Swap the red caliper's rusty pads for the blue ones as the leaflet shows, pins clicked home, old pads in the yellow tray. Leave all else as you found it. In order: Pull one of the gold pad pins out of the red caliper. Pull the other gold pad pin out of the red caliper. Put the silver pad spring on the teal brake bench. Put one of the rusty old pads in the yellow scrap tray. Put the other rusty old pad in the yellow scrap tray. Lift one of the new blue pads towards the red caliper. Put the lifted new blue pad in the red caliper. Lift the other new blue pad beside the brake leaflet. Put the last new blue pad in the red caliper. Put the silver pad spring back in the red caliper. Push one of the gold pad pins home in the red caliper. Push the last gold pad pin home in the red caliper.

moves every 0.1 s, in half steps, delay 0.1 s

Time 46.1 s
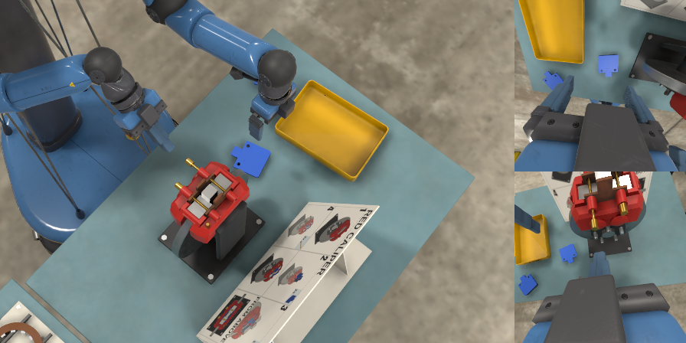C569 R468868404552573457437500423001e362853425 L523877426500600500437500423094e466841478

hold
hold
hold
R505498494
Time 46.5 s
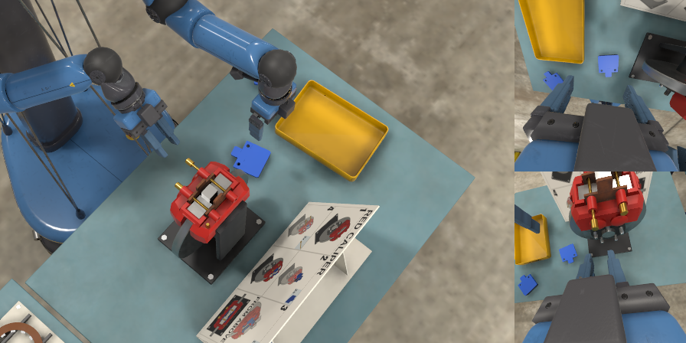C569 R468868404552573457437500423028e362853425 L523877426500600500437500423094e466841478

R522496480503500503500
R537494469504500504500
R541494465504500504500
R537496469504500504500
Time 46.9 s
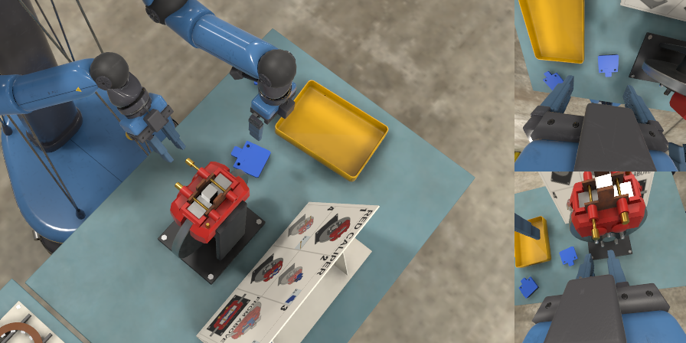C569 R472867400551575458437500423028e368853425 L523877426500600500437500423094e466841478

R525496479
R514496488
R504498496
hold
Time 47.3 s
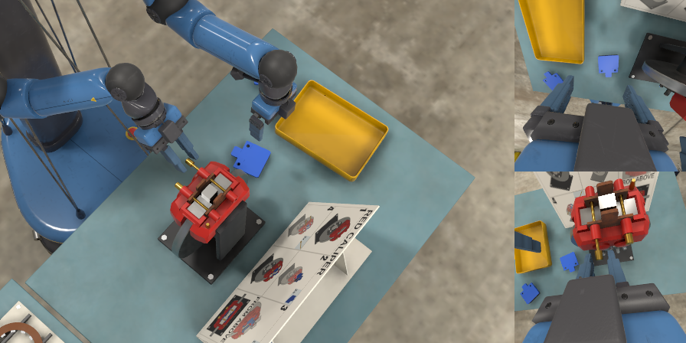C569 R479867395550577459437500423028e376852424 L523877426500600500437500423094e466841478

R500500500500500500472
R500500500
hold
hold
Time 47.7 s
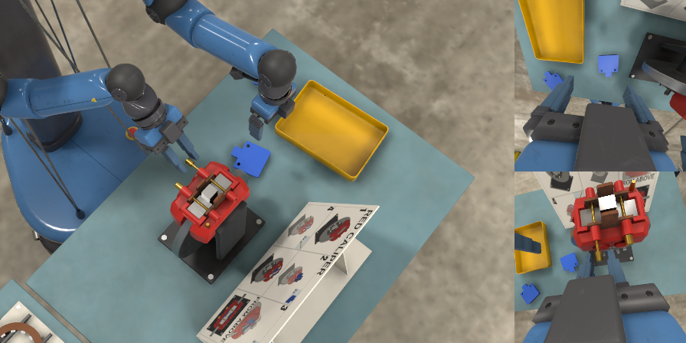C569 R479867395550577459437500423027e376852424 L523877426500600500437500423094e466841478

hold
hold
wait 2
R490498507
R481498515
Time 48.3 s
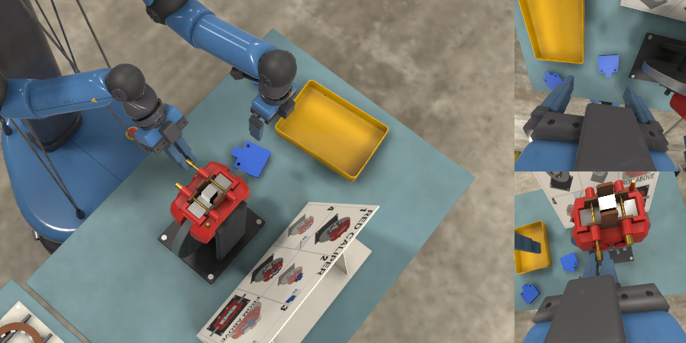C569 R479867395550577459437500423012e375852424 L523877426500600500437500423094e466841478

R470500524
R461498532
R456498535499500501500
R459500535499500499500
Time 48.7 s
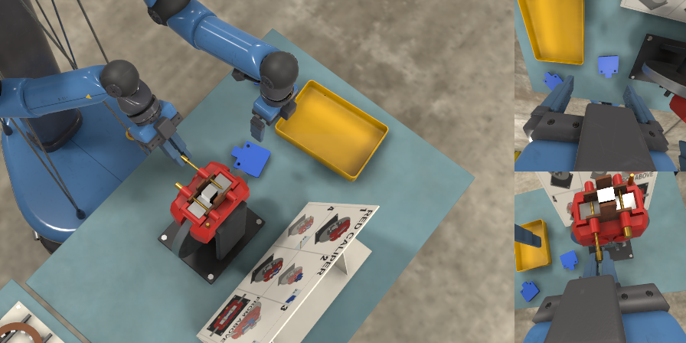C569 R475867398550576459437500423011e371852425 L524878426500600500437500423094e466841478

R465506528496500496500
R478508518494500492518
R492508506496500493500
R500504500
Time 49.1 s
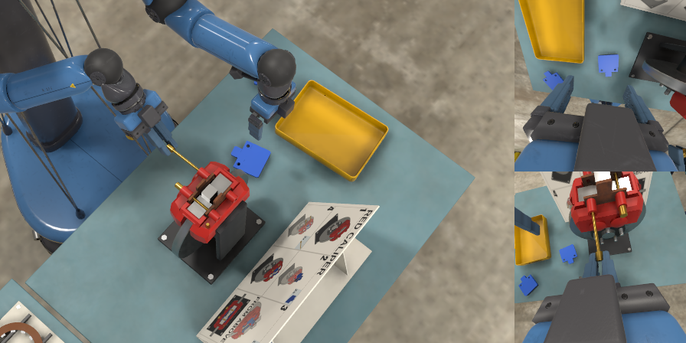C569 R468868403553573457437500423011e362853425 L522877427500600500437500423094e466841478

hold
hold
hold
hold
